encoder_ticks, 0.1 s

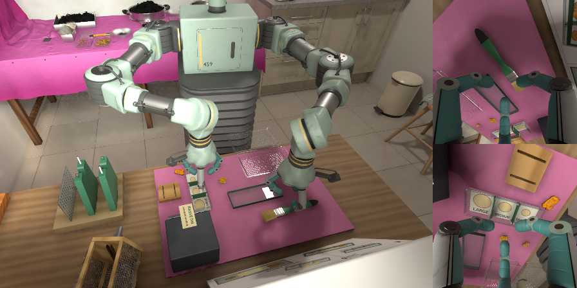R joints 91 26 -94 93 -122 104 41, 523 -103 69, 0 0 -100, -99 10 0, 38, tips 0 -28 134, 23 13 132, -23 13 133. L joints 93 17 -99 58 -116 104 14, 628 137 79, -2 2 -100, 100 9 -2, 42, tips 0 29 133, 24 -15 132, -25 -15 132. Torso joints 302. Base. Camera 1051 -126 688, -73 9 -67, 12 99 1
3080,2338,974,3105,658,3228,2511,38,0,-28,134,23,13,132,-23,13,133,3107,2237,924,2711,725,3232,2204,42,0,29,133,24,-15,132,-25,-15,132,302,0,0,2048

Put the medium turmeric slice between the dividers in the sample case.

3076,2307,996,3114,643,3255,2653,42,0,-29,134,25,14,132,-26,14,133,3106,2237,924,2711,725,3232,2204,42,0,29,132,24,-14,132,-25,-15,132,302,0,0,2048
